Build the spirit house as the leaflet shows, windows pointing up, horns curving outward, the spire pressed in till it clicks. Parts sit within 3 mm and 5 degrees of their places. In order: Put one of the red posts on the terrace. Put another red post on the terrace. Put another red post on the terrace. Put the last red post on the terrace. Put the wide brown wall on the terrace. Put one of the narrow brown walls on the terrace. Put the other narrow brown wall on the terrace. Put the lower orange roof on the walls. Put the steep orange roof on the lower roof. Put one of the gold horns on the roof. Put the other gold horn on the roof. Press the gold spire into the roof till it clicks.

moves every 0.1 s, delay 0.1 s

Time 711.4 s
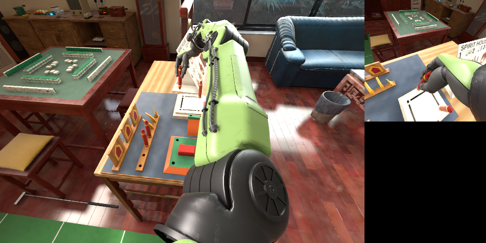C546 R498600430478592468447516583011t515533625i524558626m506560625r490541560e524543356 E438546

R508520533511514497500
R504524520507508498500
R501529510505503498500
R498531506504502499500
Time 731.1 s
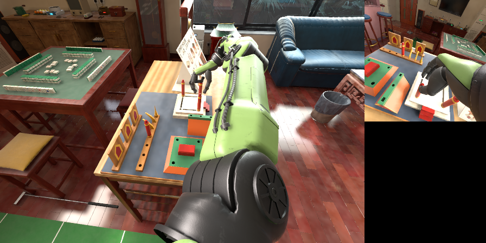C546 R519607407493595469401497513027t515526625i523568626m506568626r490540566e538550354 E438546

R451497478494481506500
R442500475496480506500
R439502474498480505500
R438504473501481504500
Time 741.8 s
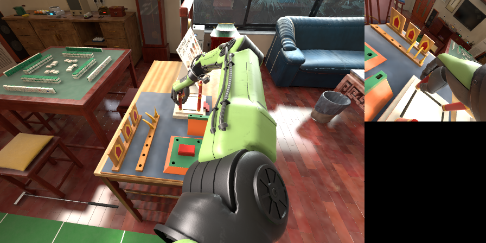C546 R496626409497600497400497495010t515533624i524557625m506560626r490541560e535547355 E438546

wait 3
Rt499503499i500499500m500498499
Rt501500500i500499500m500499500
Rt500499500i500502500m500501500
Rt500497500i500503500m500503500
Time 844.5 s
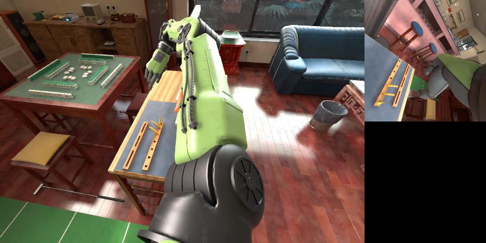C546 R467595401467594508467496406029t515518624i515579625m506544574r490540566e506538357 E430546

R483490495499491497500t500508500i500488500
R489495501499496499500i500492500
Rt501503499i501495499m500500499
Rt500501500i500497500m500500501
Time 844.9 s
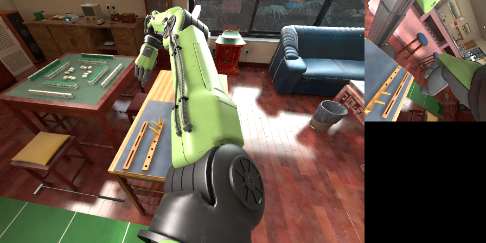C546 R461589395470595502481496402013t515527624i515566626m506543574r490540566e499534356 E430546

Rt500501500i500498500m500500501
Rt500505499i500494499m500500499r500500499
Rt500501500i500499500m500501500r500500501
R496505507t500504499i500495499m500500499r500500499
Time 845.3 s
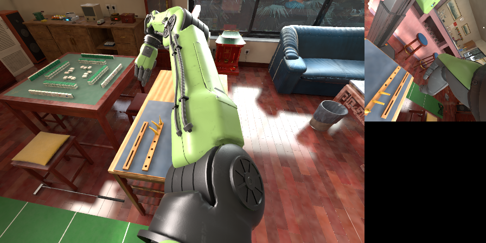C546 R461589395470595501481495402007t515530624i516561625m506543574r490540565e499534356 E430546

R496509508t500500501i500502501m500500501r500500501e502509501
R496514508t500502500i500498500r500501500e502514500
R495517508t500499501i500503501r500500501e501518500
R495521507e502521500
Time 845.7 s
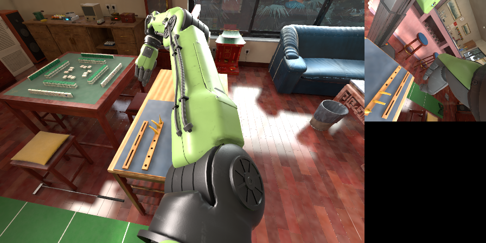C546 R461590395470595501481495402006t515531624i516561625m506544574r490540566e499534356 E430546

R495525507e502523501
R495527507e502523501
R495526507e502523501
R496524508e502523501
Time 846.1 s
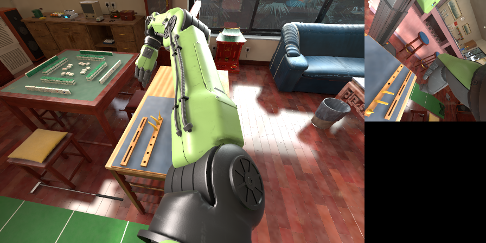C546 R461591395470595501481495402007t515531625i516562626m506544574r490540566e499535356 E430546

R496523508e502523501
R495523507e502523500
R495525507e502523501
R495523507e502522501
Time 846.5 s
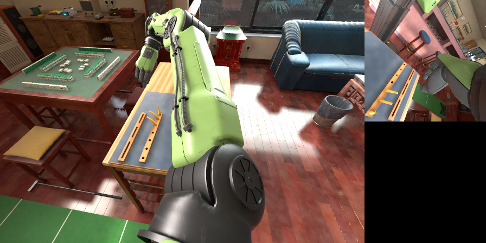C546 R461591395470595501480495402007t515531625i516562626m506544574r490540566e499536356 E430546

R496521507e502522500
R496522507e502522500
R496522507e502522500
R495523507e502522501
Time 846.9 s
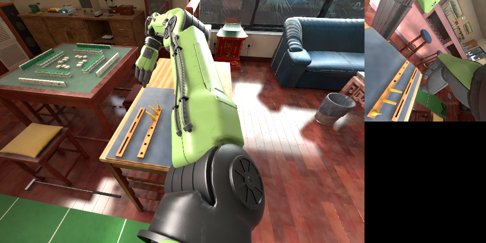C546 R461591395470595501481495402007t515531625i516562626m506544574r490540566e500535356 E430546

R495524507e502523501
R496524506e502523501
R496522507e502522500
R496522507e502522500
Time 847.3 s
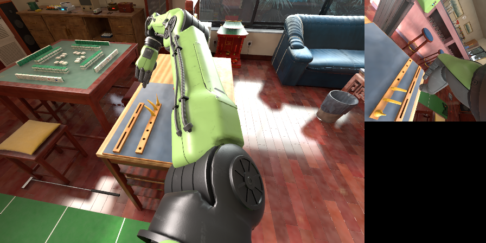C546 R461591395470595501481495402007t515531625i516562626m506544574r490540566e500536356 E430546

R496524506e502523500
R496523506e502522500
R496523507e502522500
R496522507e501522500
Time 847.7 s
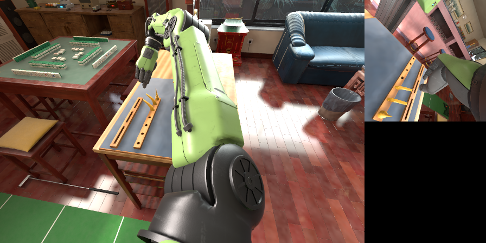C546 R461591395470595501481495402007t515531625i516562626m506544574r490540566e500535356 E430546

R496523506e501522500
R496522506e502521500
R496522506e502521500
R496519506e501521500
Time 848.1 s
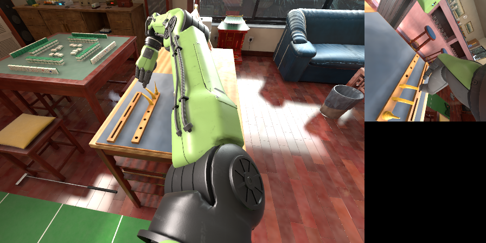C546 R461591395470595501481495402007t515531625i516562626m506544574r490540566e500535356 E430546

R496515506e501519500
R496510506e501513500
hold
hold
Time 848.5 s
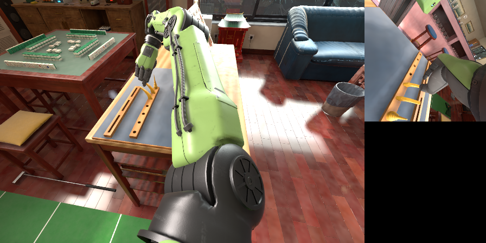C546 R461589396470595501481495402007t515531625i516562626m506544574r490540566e500534356 E430546

hold
hold
R497514506500500499500
R498525505500501498500
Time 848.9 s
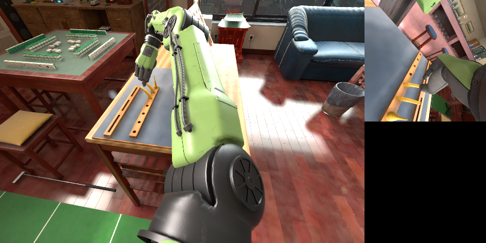C546 R461589396470595501481495402007t515531625i516562626m506544574r490540566e500534356 E430546

R497530506
R496529506501500500500e504508502
R496524506502500500500e504503502
R496518505
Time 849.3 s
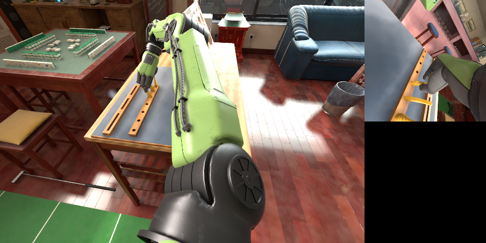C546 R462598395471596502480496402007t515531625i516562626m506544574r490540566e500537356 E430546

R497513505
R496506507
R496503507500500500500
hold
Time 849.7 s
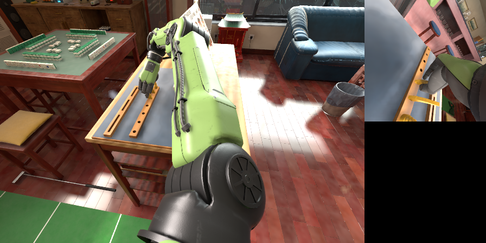C546 R462604395471596504480498402007t515531625i516562626m506544574r490540566e501538357 E430546

hold
Rt500506500i500494500
hold
Rt500506500i501493500
Rt500506500i501493500
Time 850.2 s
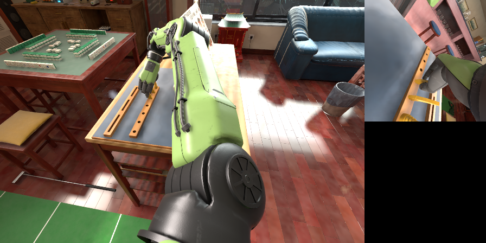C546 R462604395471596504480498402002t515534625i516558626m506544574r490540566e501538357 E430546

Ri501494499
Rt500504498m500500499r500500499
Rt501506497i501494497m500500497r500500497
hold
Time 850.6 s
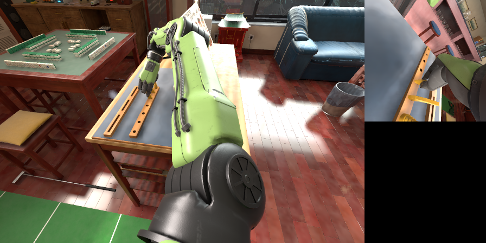C546 R462604395471596504480498402000t515537625i516555626m506544574r490540566e501538357 E430546

Rm500500497r500500497
Rt500505499m500500497r500500497
R496499506
R496491507499500500500m500500497r500501498
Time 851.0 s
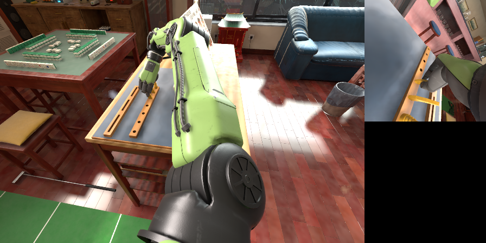C546 R462604395471596504480498402000t515537624i516555625m506544570r490540562e501538357 E430546

R496482507
R496475507498500499500e499494499
R496472506
R497472507498499500500
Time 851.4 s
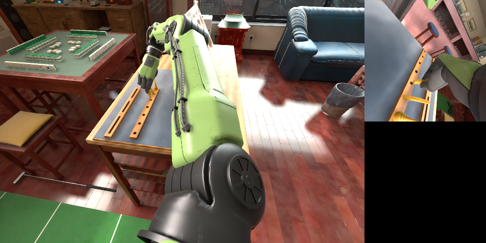C546 R462597396471596503480497402000t515537625i516555625m506544568r490541560e500536357 E430546

R495472510501500504500
R492478513504502510500
R489481519508503516500
R486481526511504522500
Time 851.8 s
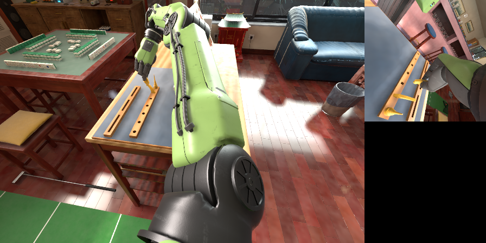C546 R461583398465594505479497402000t515537625i516555625m506544568r490541560e501533356 E430546

R483478530513506525500
R482475531515507527500
R481472532515508528500
R481470532515509527500
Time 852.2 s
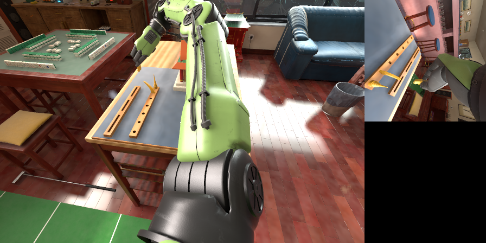C546 R454572408436573525470506405000t515537625i516555625m506544568r490541560e512531355 E430546

R482467532515510527500t501506498i500495499r500501499
R483464531515511527500
R485461531514513526500
R487457530513514526500
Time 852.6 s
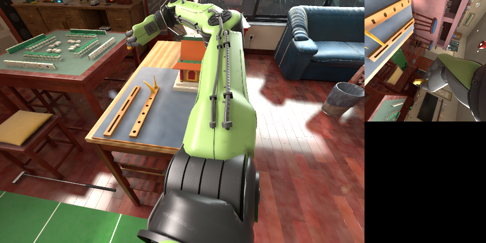C546 R447556420419534548453511413000t515537624i516556626m506544568r490542560e524535355 E430546

R489453529513515526500
R492451528512516526500
R496448526510518526500
R499445524508519526500
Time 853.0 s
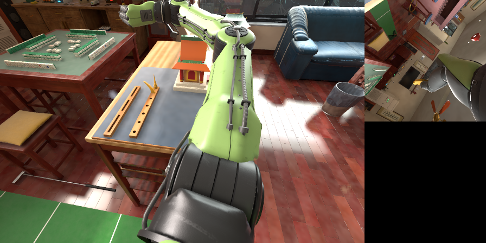C546 R444531431430488571429501430000t515538624i516556626m506544568r490542560e530545355 E430546

R503443522506520525500
R509442519504521525500
R514442516501521525500
R519443512498521525500
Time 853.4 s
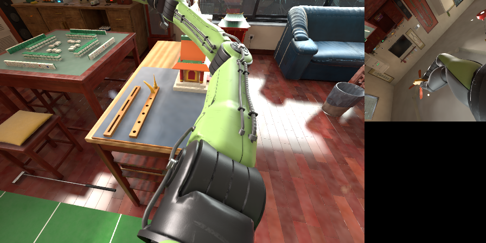C546 R450506439464463585415476453000t515538624i516556626m506544568r490542560e528554356 E430546

R524446508494520524500
R529450504491519523500
R532458499488517521500
R533466495485515520500
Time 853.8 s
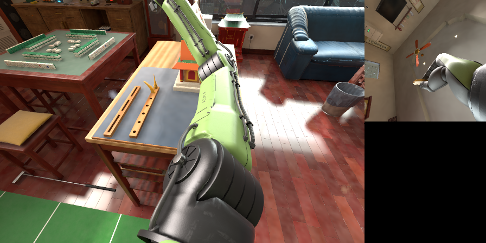C546 R463486440498465594418447479000t515538624i516556626m506544568r490542560e522558357 E430546

R533475493483513519500
R531483491481511518500
R529491490478509516500
R528498489476506515500
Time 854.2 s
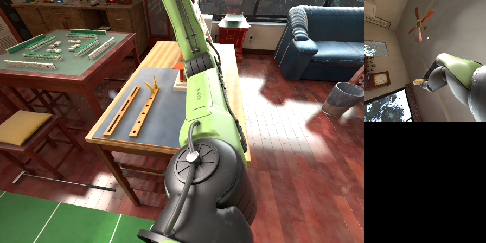C546 R479476437523493597435425510000t515538624i516556626m506544568r490542560e510558358 E430546

R526508489474503514500
R522518489472501513500
R519528490471501512500
R517537491470501512500
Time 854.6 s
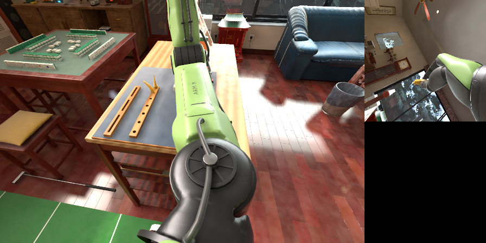C546 R493482431524540588454425547000t515538624i516556626m506544568r490542560e501549358 E430546

R516545495469503511500
R516552500469505510500
R518556504470509509500
R520558507472512508500
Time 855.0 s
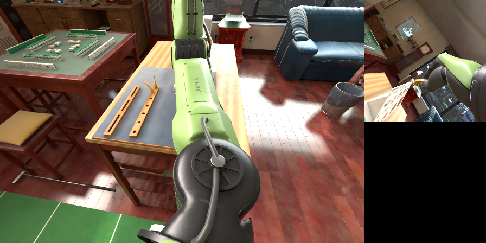C546 R500500428518574565466443575000t515538624i516556626m506544568r490542560e503547358 E430546

R523558509475516506500
R527556510478519505500
R530550510482519503500
R531542510486518501500
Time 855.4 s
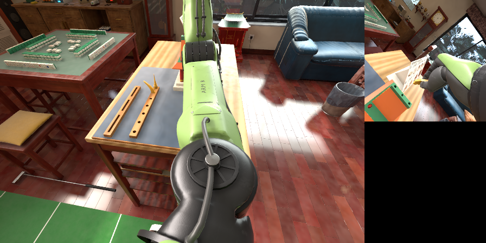C546 R512529430520595524494477597000t515538624i516556626m506544568r490542560e513550358 E430546

R527533508490516499500
R521524506493513499500
R514518506495509499500
R507514505496506498500
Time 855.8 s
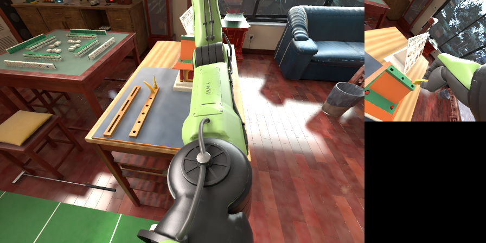C546 R524543432524597506515491598000t515538624i516556626m506544568r490542560e519552358 E430546

R503509504
hold
R498499502500500500500
Rt501504499i501493498
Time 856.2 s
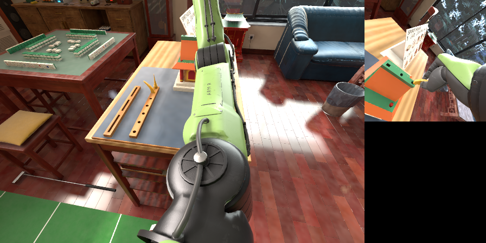C546 R526546433526597502519493598000t515538624i516556626m506544568r490542560e519552358 E430546

hold
hold
hold
R497502504500499497500
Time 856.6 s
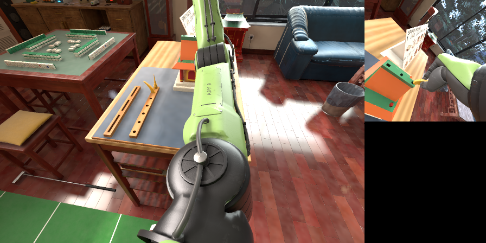C546 R525546433525597502519493598000t516537624i516555626m506544568r490542560e519552358 E430546

R496503506500499495500
R496503506500500496500
R497501504500500497500
R497502503499500497500
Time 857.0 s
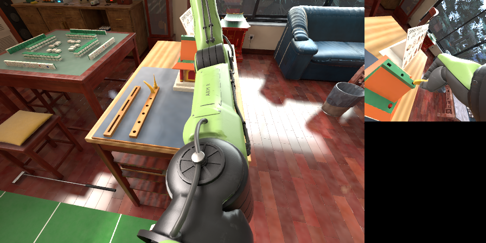C546 R525548434530595502518492598000t516537624i516555626m506544568r490542560e519553358 E430546

R497503503
R497503503499500498500
R497503503499500498500
hold
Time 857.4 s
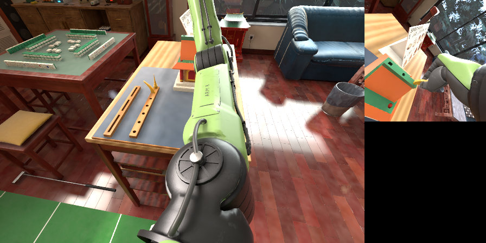C546 R525549434533594501518492598000t516537624i516555626m506544568r490542560e519553358 E430546

hold
hold
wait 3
R498501503499501499500
R499504503
